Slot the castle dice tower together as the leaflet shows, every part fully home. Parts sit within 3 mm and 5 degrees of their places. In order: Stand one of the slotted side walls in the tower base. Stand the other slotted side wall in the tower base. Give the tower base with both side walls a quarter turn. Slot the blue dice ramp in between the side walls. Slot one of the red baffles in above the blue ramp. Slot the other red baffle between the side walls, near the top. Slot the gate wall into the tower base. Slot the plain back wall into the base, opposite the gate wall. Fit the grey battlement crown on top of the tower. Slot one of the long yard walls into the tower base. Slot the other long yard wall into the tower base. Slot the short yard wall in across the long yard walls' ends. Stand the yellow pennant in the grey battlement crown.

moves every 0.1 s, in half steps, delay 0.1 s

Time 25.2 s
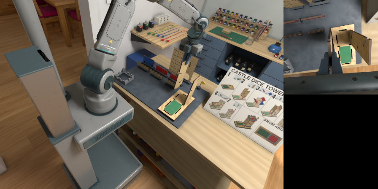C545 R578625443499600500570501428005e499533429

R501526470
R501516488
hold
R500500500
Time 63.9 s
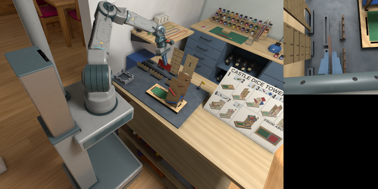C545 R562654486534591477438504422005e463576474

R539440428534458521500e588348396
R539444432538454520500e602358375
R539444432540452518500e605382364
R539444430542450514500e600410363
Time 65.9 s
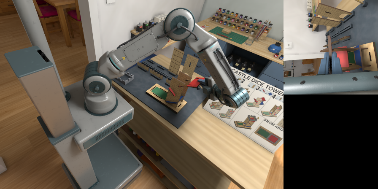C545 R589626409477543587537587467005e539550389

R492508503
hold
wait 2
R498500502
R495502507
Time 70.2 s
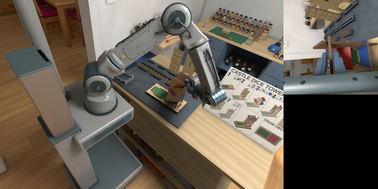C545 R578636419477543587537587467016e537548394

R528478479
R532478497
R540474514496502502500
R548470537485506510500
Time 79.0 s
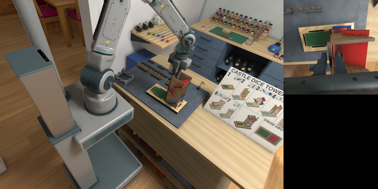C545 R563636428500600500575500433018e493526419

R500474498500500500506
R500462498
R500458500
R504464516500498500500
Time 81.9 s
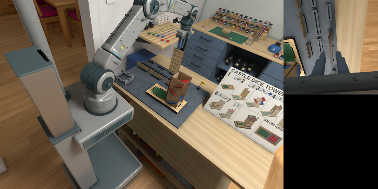C545 R581628499501600499568500573024e514554445

R502520500
R500522500
R500520500
R500516500e497506508
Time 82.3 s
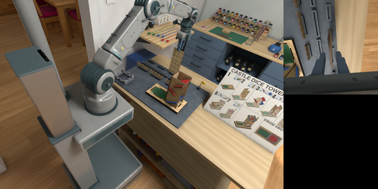C545 R581632499500600500568500573024e515555445

R500510500
R500506500500500500476
hold
hold
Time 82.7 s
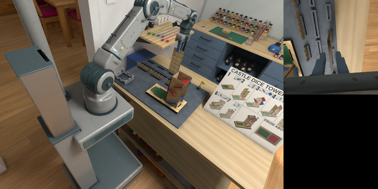C545 R581634499500600500568500573009e515556446

hold
R500498500
R500482500
R500464498
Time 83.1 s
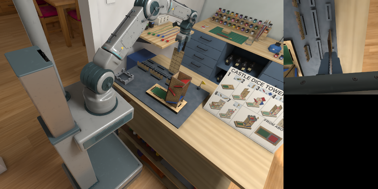C545 R581634499499600500568500573005e515556446

R501452492
R502450482
R510452459500504500500
R517456432500510500500
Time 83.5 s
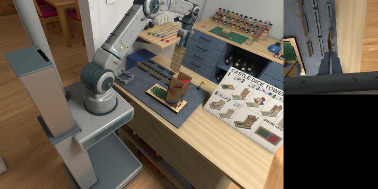C545 R582625496500600500568500573005e514553444

R529466409500524500500
R534474398500538500500
R535486396498552500500
R534492398498560500500e497478472
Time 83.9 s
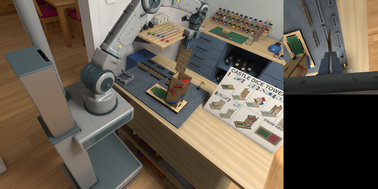C545 R587618478500600500581500558005e513545435

R532498400498564500500e498484478
R530500400500566500500e500484476
R525504397500566500500
R523506395500566500500
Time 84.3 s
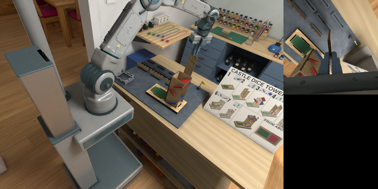C545 R594618458500600500599500516005e513541430

R517508398498566500500
R509512396498566500500
R497516398500566500500
R487516397500564500500
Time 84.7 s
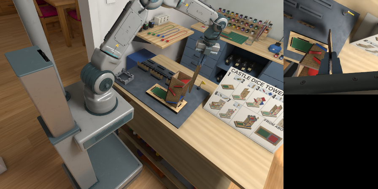C545 R597620437500600500595500470005e514538424

R468518403500556500500e478478482
R451518415498544500500
R437518436498528500500
R435514456500516500500
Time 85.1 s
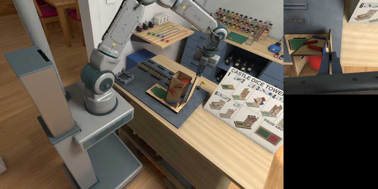C545 R590624418500600500578500437005e510533420

R447512475500508502500
R463510490
R482506498
hold
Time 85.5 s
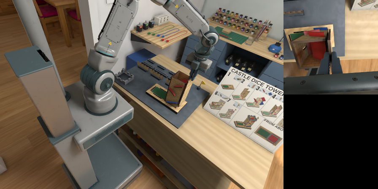C545 R580627413499600500574501433005e503528416

hold
hold
R500502500
R500504502
R498508504
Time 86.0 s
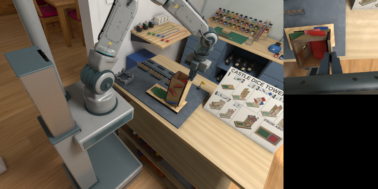C545 R580627413499600500574501433005e502528416

R498510504
R498510502
R500510502
R500510500
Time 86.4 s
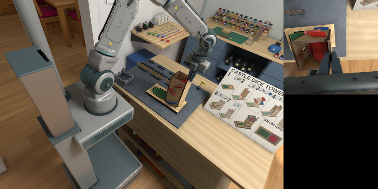C545 R579629414499600500575501433005e503529417

R500510500
R500508500
R500508500
R500508500
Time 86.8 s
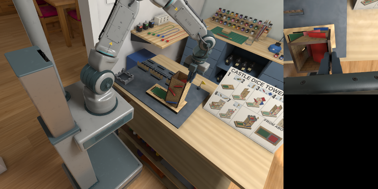C545 R579631414499600500574501433005e504529417

R500510500
R500510500
R500508500
hold
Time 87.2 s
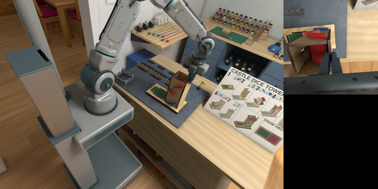C545 R579633414499600500574501433005e505530418

hold
R500500500
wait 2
R500500500
hold
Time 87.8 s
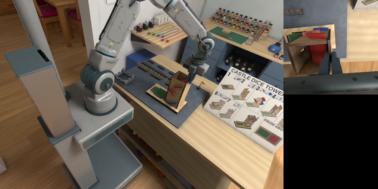C545 R579633414499600500574501433005e505530417

R500500500500500500510
R500500500500500500509
hold
hold
R500494500
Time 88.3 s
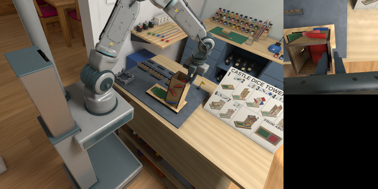C545 R579633414499600500574501433014e505530417

R500480500
R498472502
R492472505
R477476514
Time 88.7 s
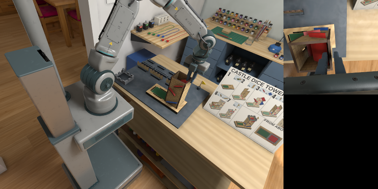C545 R579630414499600500575501433014e503529417

R461476526500498500500
R440476540500492500540
R421478550500484500540
R407486558500472500540
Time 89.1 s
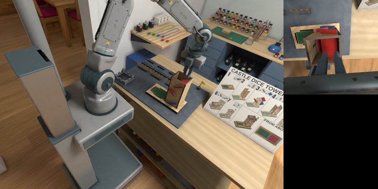C545 R572625419499600500576501435014e495525414

R402494562500462500540
R402506562500452500540
R404516562500446500527
R406528558500442500500
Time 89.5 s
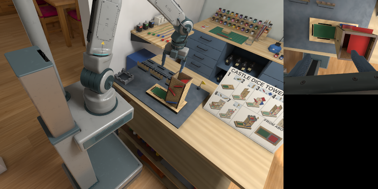C545 R553624431500600500590500456094e483519406

R409538558500440502500
R413550555500440502500
R417558553500442500500
R419564551500442500500
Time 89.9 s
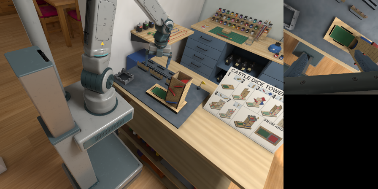C545 R534631443500600500600500496110e478518404

R423568550500442500500e495512549
R427572550500442502500e496516559
R429574550500442502500e501520564
R429574550502444500500e503524566
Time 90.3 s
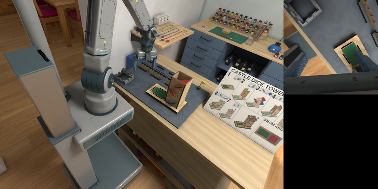C545 R518645453500600499593500536110e477520413

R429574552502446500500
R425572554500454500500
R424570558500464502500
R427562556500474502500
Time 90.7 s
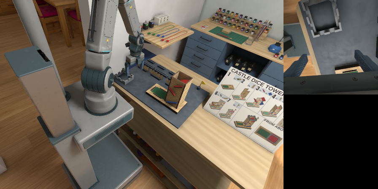C545 R504660464500600499573500568110e477526428

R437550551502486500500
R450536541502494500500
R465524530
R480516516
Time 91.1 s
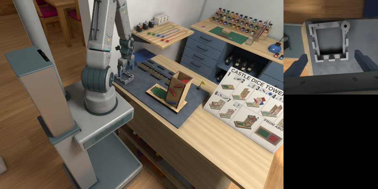C545 R491671474500600500564500577110e474533440

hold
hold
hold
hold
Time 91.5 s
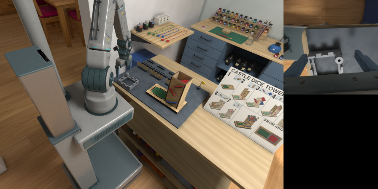C545 R488673476500600500564500577110e473535443

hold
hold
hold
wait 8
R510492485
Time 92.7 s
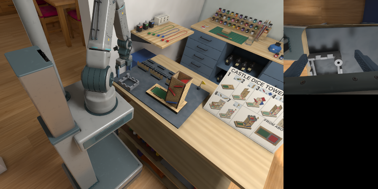C545 R488673476500600500564500577110e473535442

R523486467
R535488450500498500500
R538496444
R535500448
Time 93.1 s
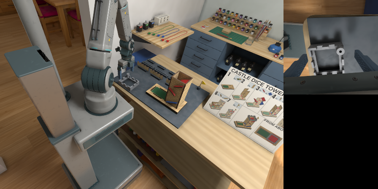C545 R493671469500600500563500577110e476532439

R528504459
R516518476
R507536489
R500544500
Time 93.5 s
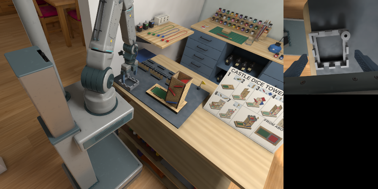C545 R498674462500600500563500578110e482532436

R500542500
R500536500500498500500
R500528500
R500518500
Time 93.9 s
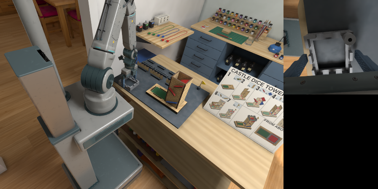C545 R498682462500600500563500578110e486538443

R500508500500500500460
R500502500500500500460
R500500500500500500460
R500500500500500500490
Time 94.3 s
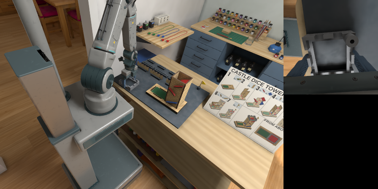C545 R498683462500600499562500578094e488540445

R500498500500500500490
R502484500500500500490
R506468497500502500500
R519450494500508500500e478464460
R537438488500518500500e481460452
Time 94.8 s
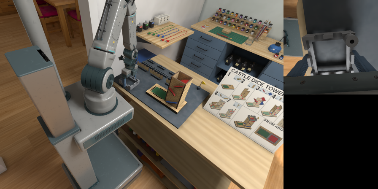C545 R498680462500600500563500578094e487537442

R553430484500536500500e482458444
R562426481500552500500
R560432482500564500500
R553438484500570498500
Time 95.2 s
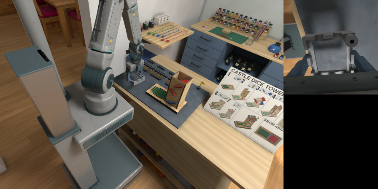C545 R508667459500600500579500561094e483529431

R545446485498574498500
R541450486498574500500
R541450486500574500500
R541450484500574500500
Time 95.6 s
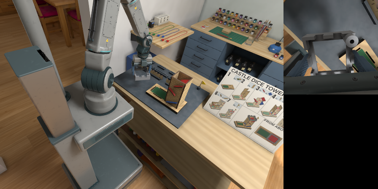C545 R517655456500600500599500515094e479525424

R540448482500574500500
R540450482500574500500
R540450482500574500500
R538452482500574498500e488492483
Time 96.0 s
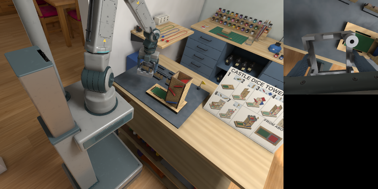C545 R525645452499600500593501463094e477522418

R538452480500574498500e488494485
R540452478500572500500e493494487
R542454476500572500500
R543456473500574500500
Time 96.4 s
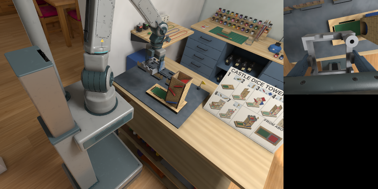C545 R533635448500600500562500422094e475520415

R543460471500574500500
R545464469500574500500
R549468467500574500500
R549472465500574500500
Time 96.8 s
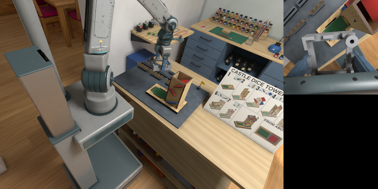C545 R542627443499600500515500401094e475520413

R552476462500574500500e509512527
R558482458500572500500e516516539
R567492449500568500500
R574502442500562500500
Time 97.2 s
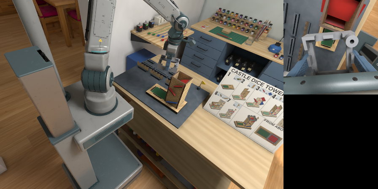C545 R553622435499600501463500407094e477522418

R574514442500546500500
R565522451500528500500
R545522465
R526520479500504498500
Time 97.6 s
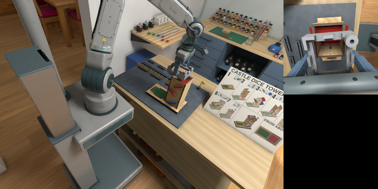C545 R567624424499600501434500425094e489528426

R511510491
R504504498
hold
hold
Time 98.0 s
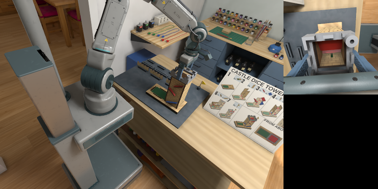C545 R571626421500600501433501426094e492529427

hold
R498504500
R498508500
R500512500
R500510500
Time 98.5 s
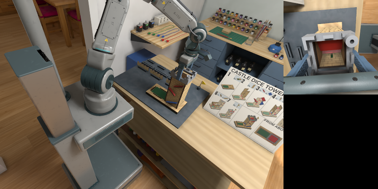C545 R571627421500600501433501426094e493530428

R500510500
R498510500
R500512500
R500512500
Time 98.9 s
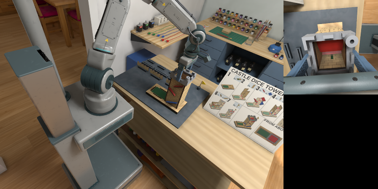C545 R571629421500600501433501426094e493530428

R500510500
R500508500
R500506500
hold
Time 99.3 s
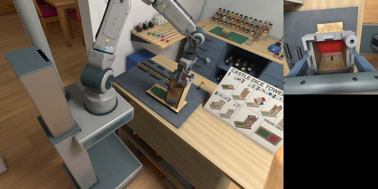C545 R571631421500600501433501426094e494531429

hold
R500500500
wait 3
R500500500500500500515
hold
hold
